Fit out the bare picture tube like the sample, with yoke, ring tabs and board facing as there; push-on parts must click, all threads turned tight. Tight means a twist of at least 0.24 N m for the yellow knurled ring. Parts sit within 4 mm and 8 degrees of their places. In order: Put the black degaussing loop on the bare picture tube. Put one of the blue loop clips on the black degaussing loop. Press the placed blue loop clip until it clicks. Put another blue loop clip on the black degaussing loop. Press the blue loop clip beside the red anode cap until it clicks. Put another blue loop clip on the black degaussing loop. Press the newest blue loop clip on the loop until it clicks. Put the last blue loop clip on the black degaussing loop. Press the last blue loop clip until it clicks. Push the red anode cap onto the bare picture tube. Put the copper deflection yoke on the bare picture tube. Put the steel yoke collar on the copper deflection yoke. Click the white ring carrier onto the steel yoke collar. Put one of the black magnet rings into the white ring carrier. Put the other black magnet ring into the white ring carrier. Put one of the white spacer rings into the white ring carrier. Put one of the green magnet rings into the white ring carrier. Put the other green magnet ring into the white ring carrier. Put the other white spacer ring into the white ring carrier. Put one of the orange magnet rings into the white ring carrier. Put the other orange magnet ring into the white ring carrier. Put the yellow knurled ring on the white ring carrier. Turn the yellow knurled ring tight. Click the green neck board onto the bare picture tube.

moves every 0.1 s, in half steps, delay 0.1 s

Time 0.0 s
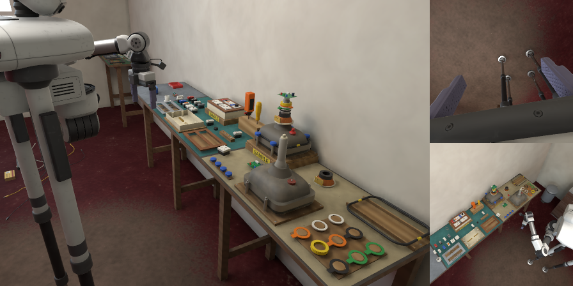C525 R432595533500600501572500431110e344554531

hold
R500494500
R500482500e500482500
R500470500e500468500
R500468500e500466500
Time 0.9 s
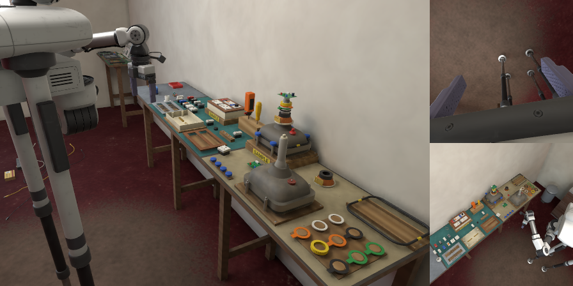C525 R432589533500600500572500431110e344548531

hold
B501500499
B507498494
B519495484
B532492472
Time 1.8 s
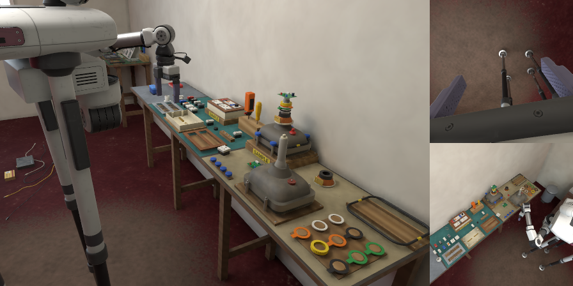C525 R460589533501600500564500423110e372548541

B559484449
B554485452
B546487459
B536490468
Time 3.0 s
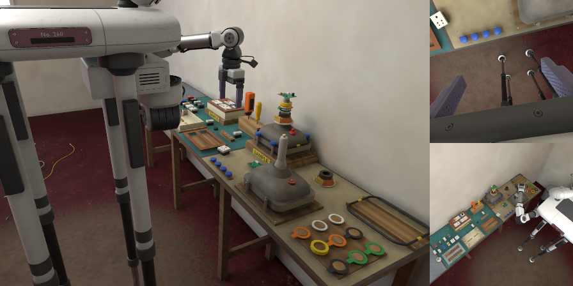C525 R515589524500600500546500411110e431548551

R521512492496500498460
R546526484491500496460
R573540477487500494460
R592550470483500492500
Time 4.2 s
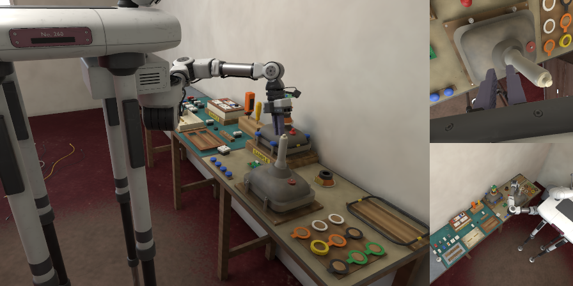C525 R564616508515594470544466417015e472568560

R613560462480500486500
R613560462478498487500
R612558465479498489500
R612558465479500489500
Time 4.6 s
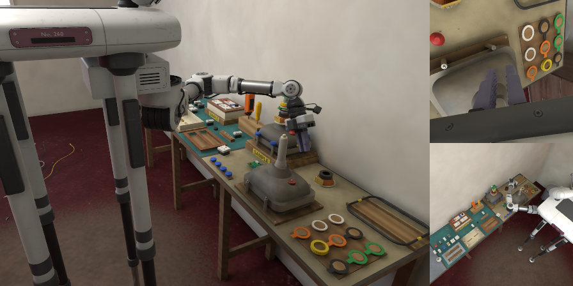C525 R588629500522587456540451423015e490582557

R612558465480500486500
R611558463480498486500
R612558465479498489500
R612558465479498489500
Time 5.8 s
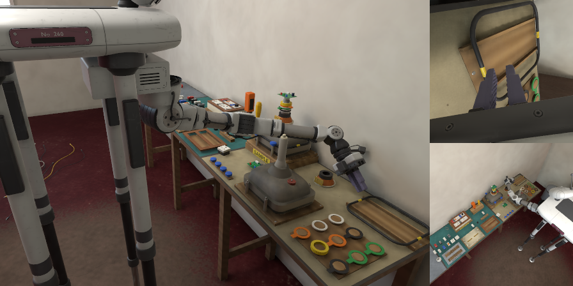C525 R638659485535564432530423443015e528609523

R500504500
R497516502
R493528504
R493540504
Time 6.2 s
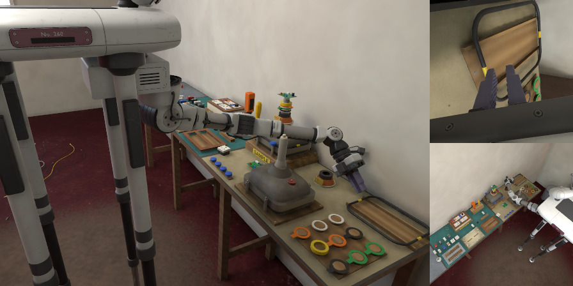C525 R638661485536564432530423443015e528610523

R494544501
R500536493
R504526488
R505512490
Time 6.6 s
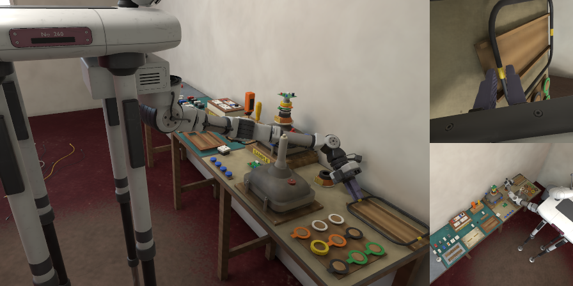C525 R637669484535564432530423443015e527614521

hold
R502504499500500500485
hold
hold
hold
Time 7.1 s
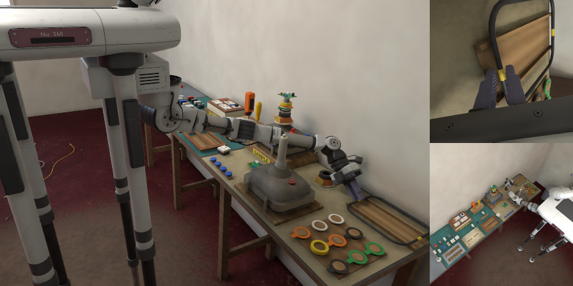C525 R637670484536564432530423443014e528614519

hold
hold
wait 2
R499480498
R499452498
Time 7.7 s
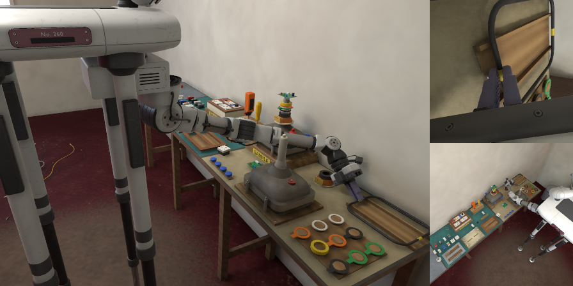C525 R638670483536564432530423443007e528614519

R500414500
R498392501
R497378502
R490374503
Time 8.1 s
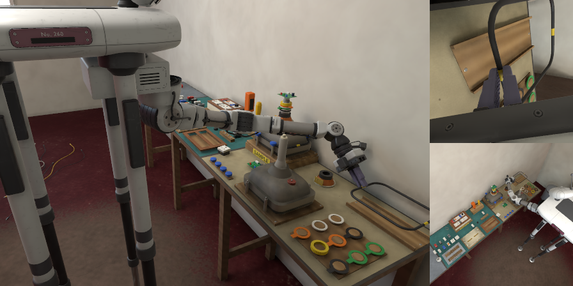C525 R637651483536565433530424443007e527608525

R477376509
R463380516499502498500e469446549
R445392524e454450559
R429402529
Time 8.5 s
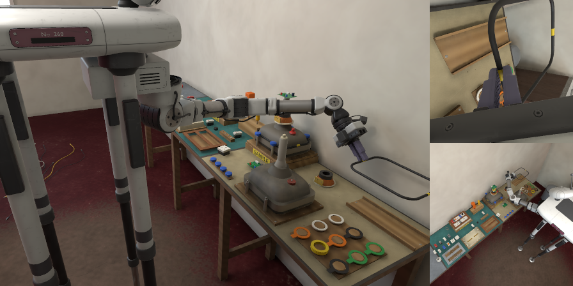C525 R632625486536565433530424442007e523596534

R412420537
R401434541
R393450544
R390458546
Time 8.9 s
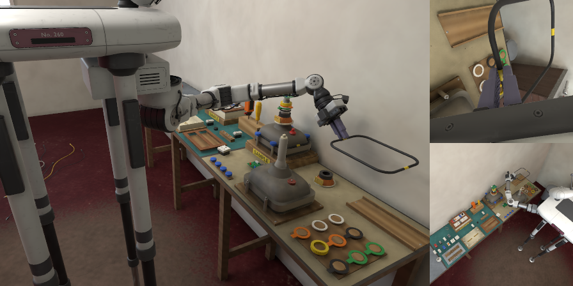C525 R612609493536565433530424443007e507590548

R388464547
R386466548
R386466548
R386468548e393498525
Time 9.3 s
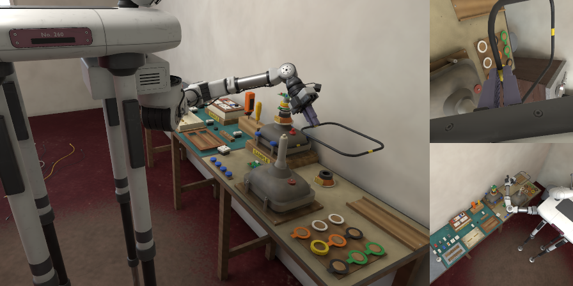C525 R588601503536565433530424443007e485589558

R386476548
R387488550
R393518546
R404550542
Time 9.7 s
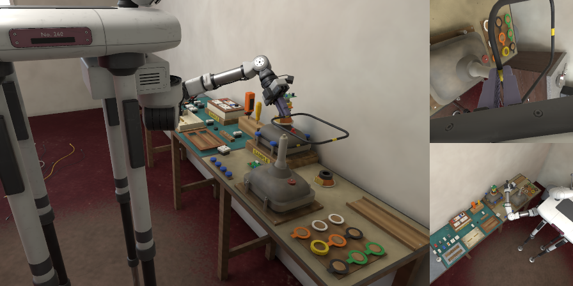C525 R564597513536565433530424443007e462590562

R428584532
R454608521e440566478
R478622511e458564477
R491624505500500500500
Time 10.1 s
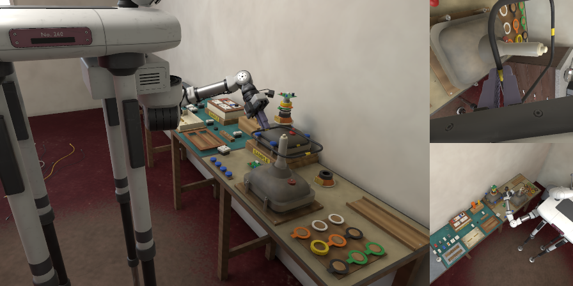C525 R550617519535564432530423443007e444603558

R498618501
R501606502
R501582502
R500556500
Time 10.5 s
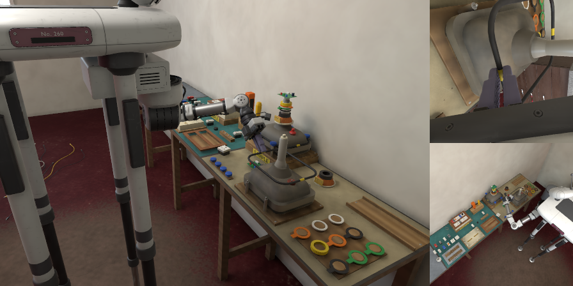C525 R550641519535565432530424443007e440616553

R500528500
hold
hold
hold
hold
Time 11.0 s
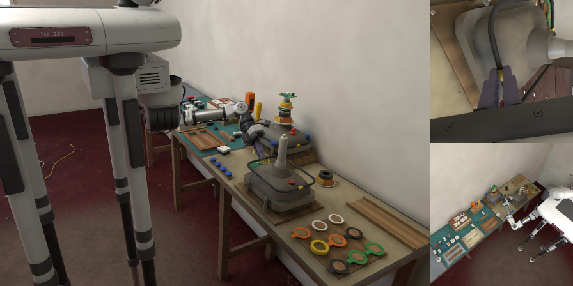C525 R550646519535565432530424443007e440619551

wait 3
R495514499502498499500
R492528498503498501500
R493530500503498501500
R497526499
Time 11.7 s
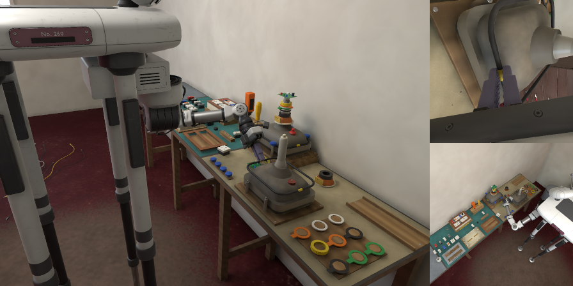C525 R549649519536566434531425442007e439620551

R500524500
R500522500500500500510
R500512500500500500506
hold
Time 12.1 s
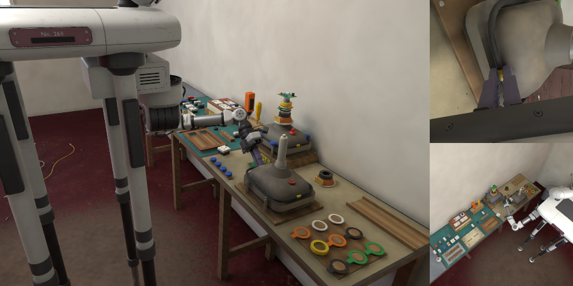C525 R549655519536567435531425441007e438622550

hold
hold
hold
hold
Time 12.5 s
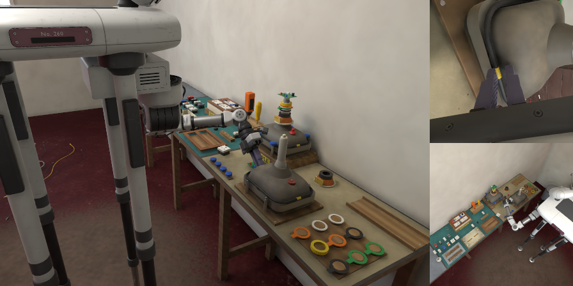C525 R549655519536567434531425441013e438622549

hold
R495490510
R491480520
R489470521
R490464518
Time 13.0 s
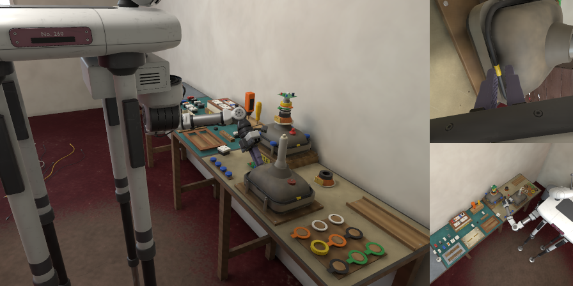C525 R548653521536567434531425441013e437621550

R491464512
R495470508
R499484503
hold
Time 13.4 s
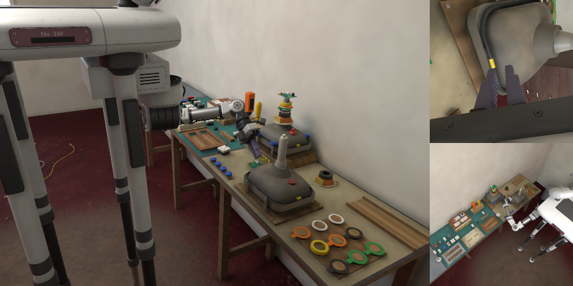C525 R546646523536567435531425441013e436618551

hold
hold
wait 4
R488506507508492505527
R474512516518482510500
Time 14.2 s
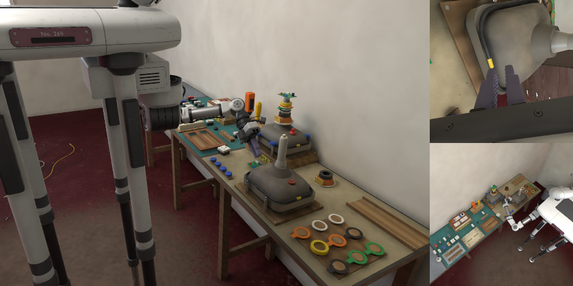C525 R546645524536567434531425441013e436618551

R457518521528470518500
R444522527533462527500
R434524533536456532500
R427526537536452537500
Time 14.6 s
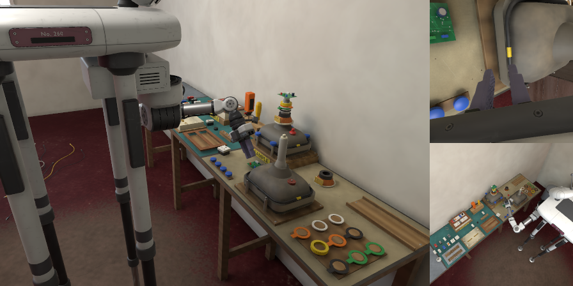C525 R537649528537581455552442438029e426609551

R424526537535452542500
R422524533530452545500
R427520530524454544500
R434518526518460538500
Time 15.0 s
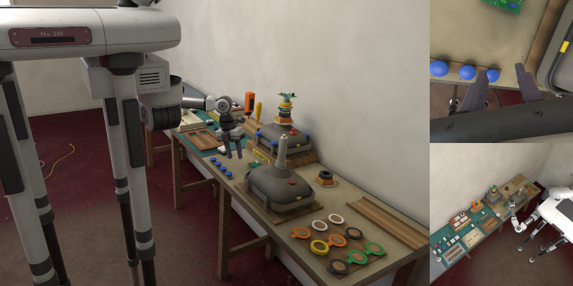C525 R521654535520597488584477452040e420593553

R454522516512474528500
R476526507505486516500
R492518502501494506500e508510502
R498506501
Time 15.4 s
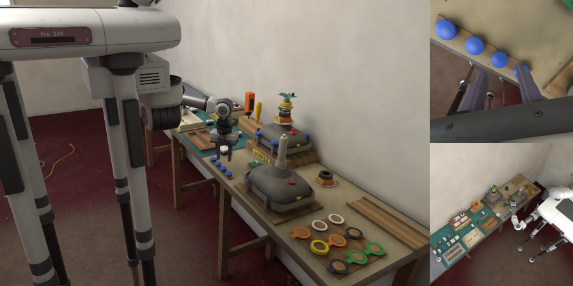C525 R511659539501600500595499470040e423586555

hold
hold
R501514502
R501530502
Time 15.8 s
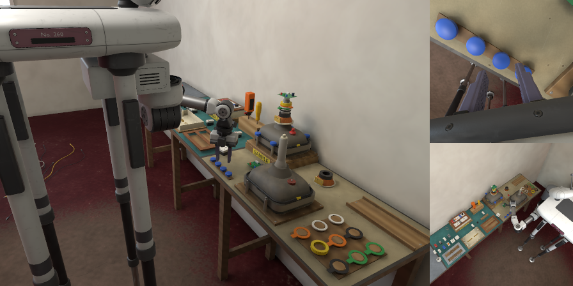C525 R511659539500600500596500470040e423588554

R501538502
R501536502
R501532502
R500526500
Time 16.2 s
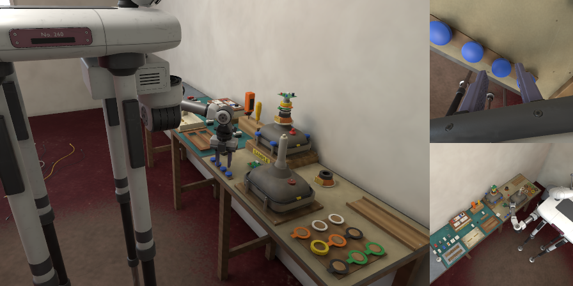C525 R511666540500600500595500470040e423591555

R500516500
hold
hold
R500498500501500502477
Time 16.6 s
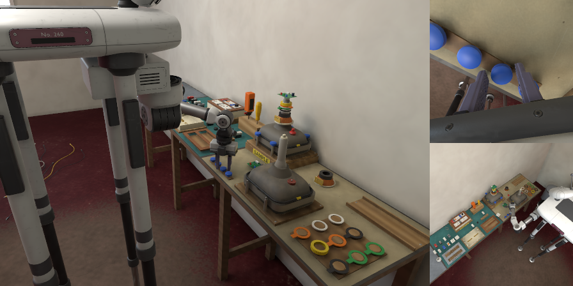C525 R511670540500600500595500470040e424592554

hold
R500500500500500500500
hold
hold
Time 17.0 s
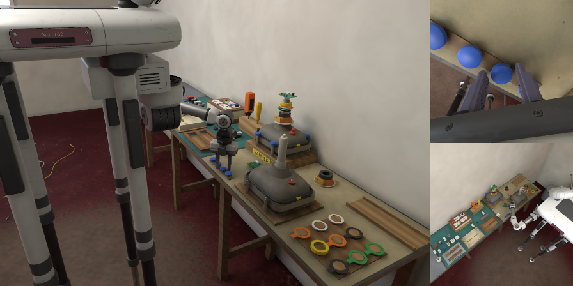C525 R511670540500600500595500470035e424592555

hold
hold
hold
R502476499
R503448493500502500500e497478502
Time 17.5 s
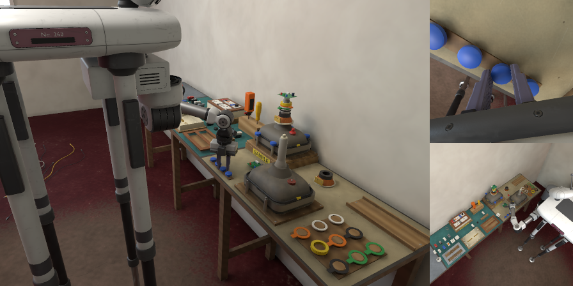C525 R511670540500600500595500470028e424592555

R509424476500512500500e509466506
R521416454500524500500e527464514
R536432424500540500500
R548454401500552500500
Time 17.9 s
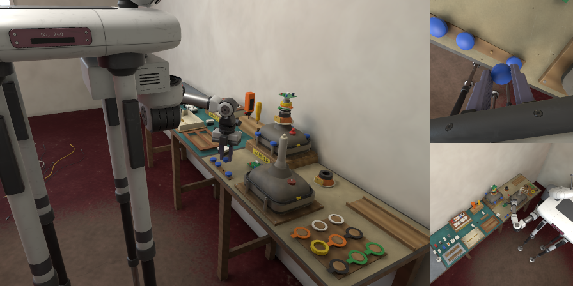C525 R514654533501600501591500459028e426586556

R552468389500558500500
R554474388498558501500
R552476393498554501500e629500513
R546480402500548500500
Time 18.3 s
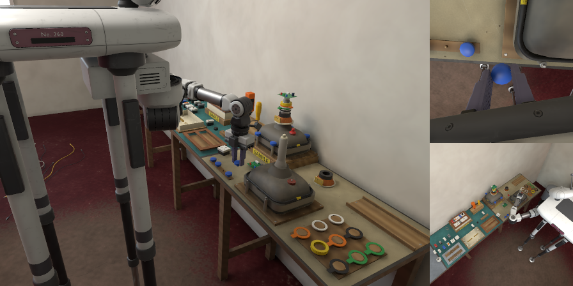C525 R526647510500600500566500425028e449582562

R535490427500536500500
R521500454500524500500
R511502479497512499500
hold
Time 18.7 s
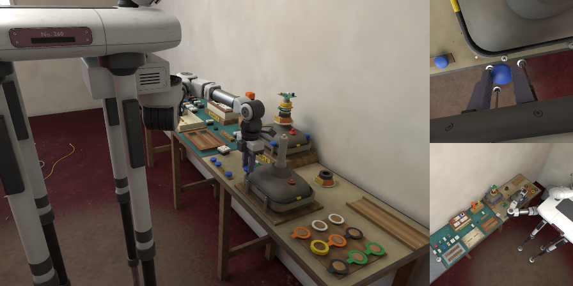C525 R533645496500600501547501412028e471581561

R500500500
hold
R500504500
R500514500
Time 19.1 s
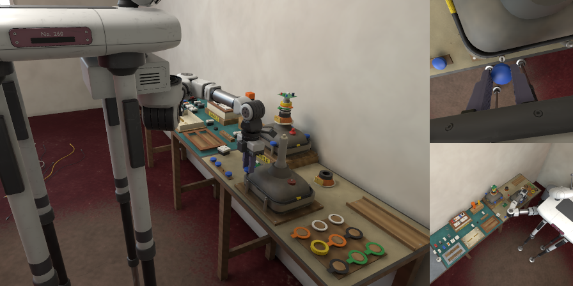C525 R533645496500600500546500411028e471582561

R502528499
R502534499
R502534499
R501528502
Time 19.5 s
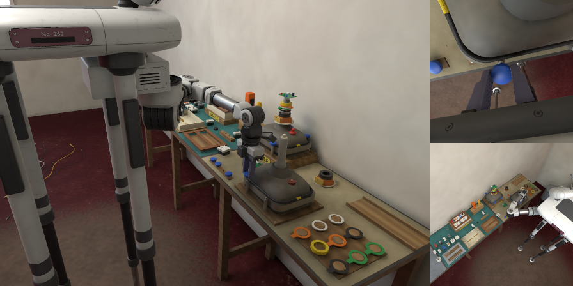C525 R533651496500600500546500411028e472584561

R500522500
R500518500
R500516500
R500510500
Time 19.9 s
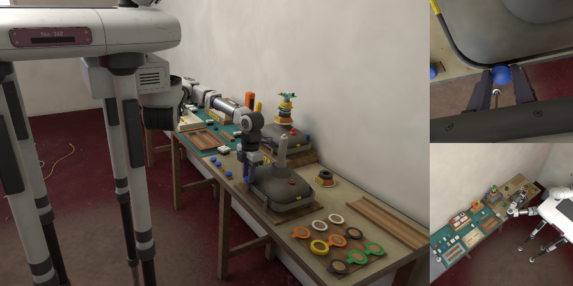C525 R533655496500600500546500411028e472587561

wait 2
R500516500
R500522500
R500528500
R500534500
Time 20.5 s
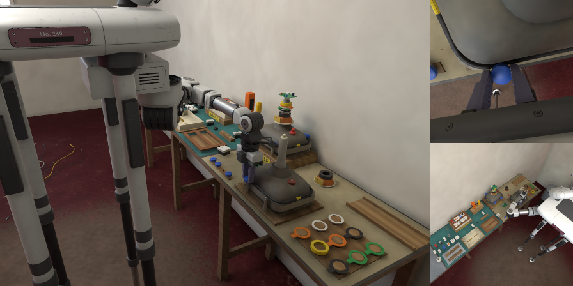C525 R533655496501600500546500411028e472587561

R500536500
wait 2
R500532500
R500522500e497518499
R498510501
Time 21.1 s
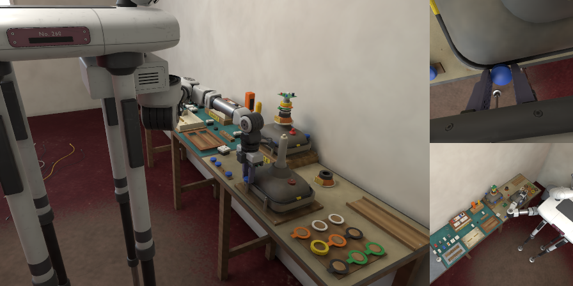C525 R533656495501600501546500411028e472587561

R498500501
R500492500
R500490500
hold
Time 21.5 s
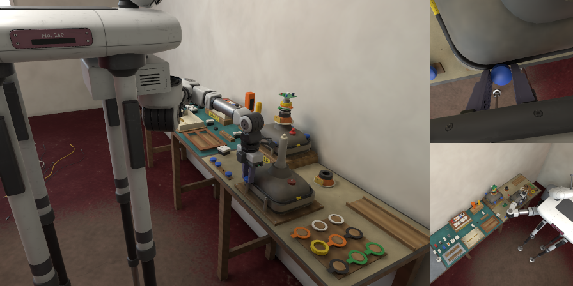C525 R533656495500600500546500411028e472587561

hold
hold
R500514500
R500528500
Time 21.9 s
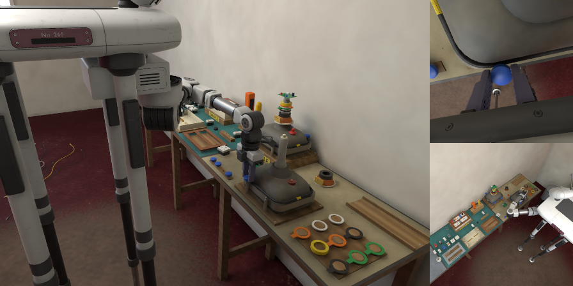C525 R533655496500600500546500411028e472587561

R500532500
R500538500
R500540500
hold
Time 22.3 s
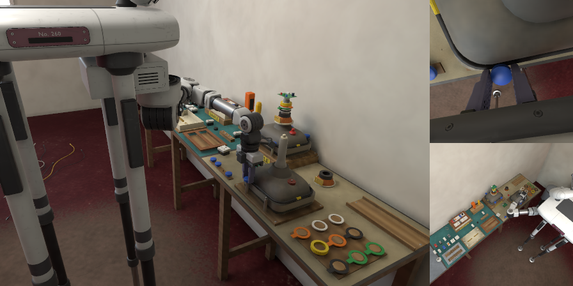C525 R533656495501600501546500411028e472587561

hold
R498518501
R498498501
R498494501
hold
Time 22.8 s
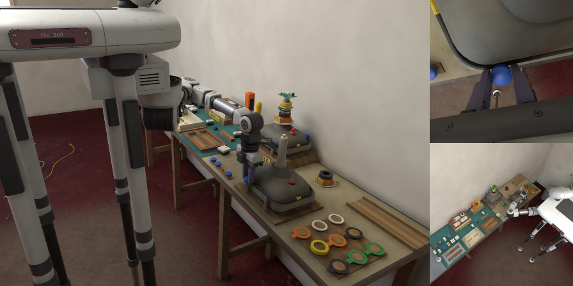C525 R533656496501600500546500411028e472587561

R500498500
hold
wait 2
R500502500500500500510
hold
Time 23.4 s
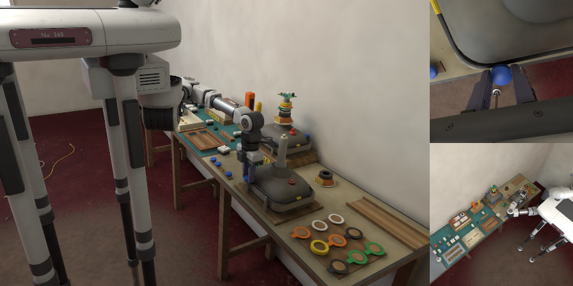C525 R533655496500600500546500411028e472586561

hold
hold
hold
hold
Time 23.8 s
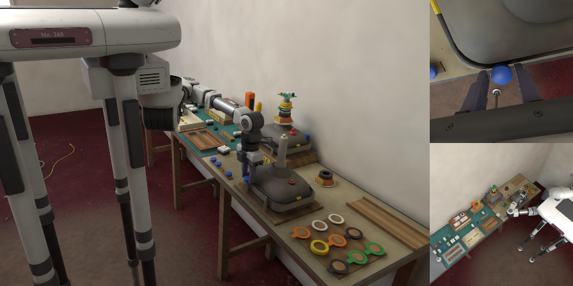C525 R533655496500600500546500411038e472586561

R500500500
R500490500e498500501
R500482500e498496501
R500482500e498492501
R500488500e500492500
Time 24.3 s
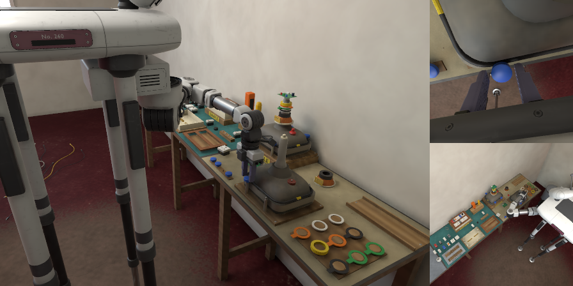C525 R533653496500600500546500411038e472586561

R500494500e500496500
Re500500500
hold
R500502500501500502462
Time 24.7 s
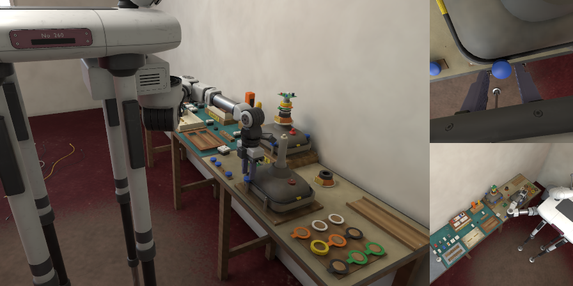C525 R533651496500600500546500411038e472585561

hold
R500500500500500500500
hold
hold
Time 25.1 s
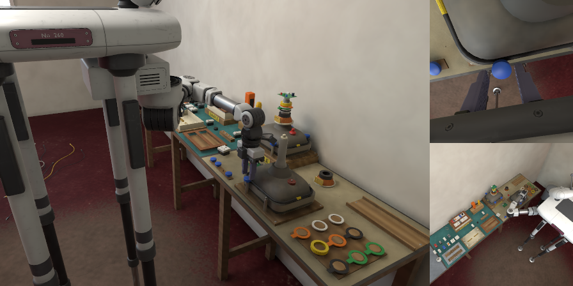C525 R533652496500600500546500411037e472585561

hold
hold
hold
hold
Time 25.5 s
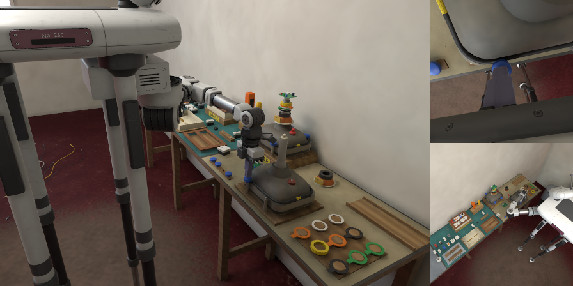C525 R533651496500600500546500411000e472585561

R500504500
R500508500
R500518500
R500528500
R500532500
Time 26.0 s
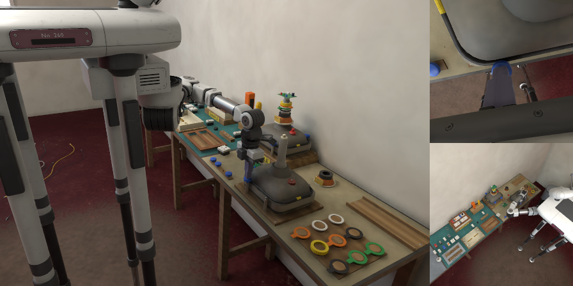C525 R533653496500600500546500411000e472586561

R500540500
R500544500
hold
R504504502500500500510
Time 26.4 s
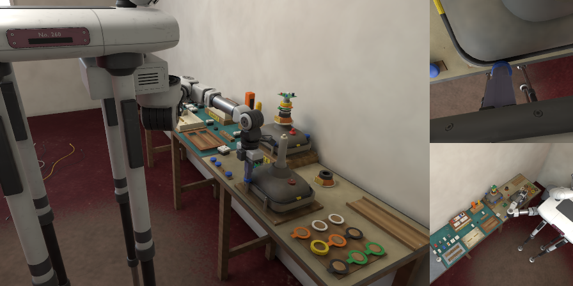C525 R533653496501600500546500411000e472586561

R504504502500500500505
R503504501500500500500
R499504498
hold
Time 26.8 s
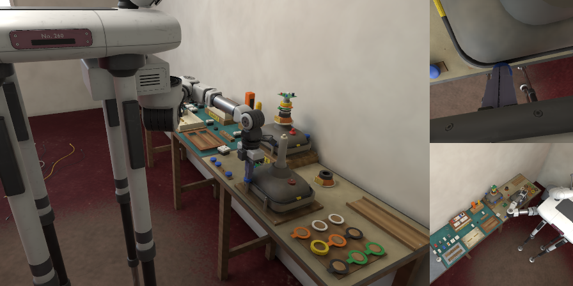C525 R534653496501600500546500411000e472585561

hold
R500502500
R500500500
R499502498
R496506498498500501500
hold
